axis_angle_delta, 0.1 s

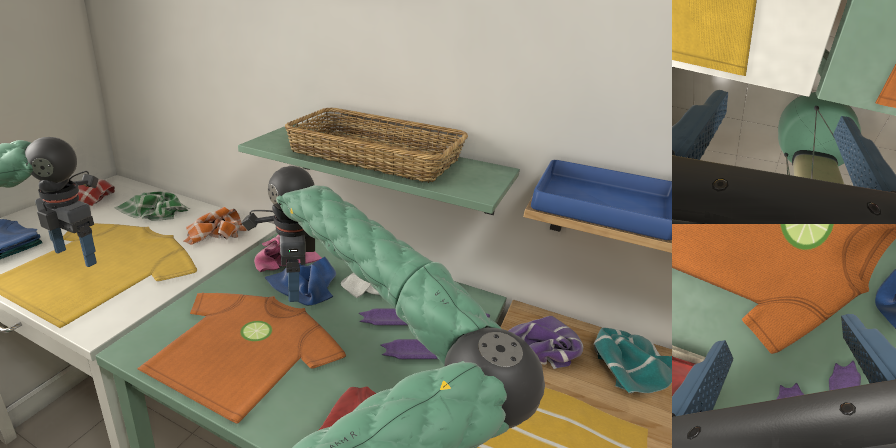R 770 -52 971, -1 0 -100, 80 60 -1, 93. L 574 370 1001, 0 0 -100, 0 -100 0, 91. Base. Camera 61 -545 1558, 77 43 -46, 50 -87 3

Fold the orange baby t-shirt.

right position: 0.5 0.8 -0.3; rotation: -0.01 -0.06 -1.00 7.5; gripper: 8.8
left position: 0.0 -0.9 -0.4; gripper: 8.8
base: 0.0 0.0 0.0
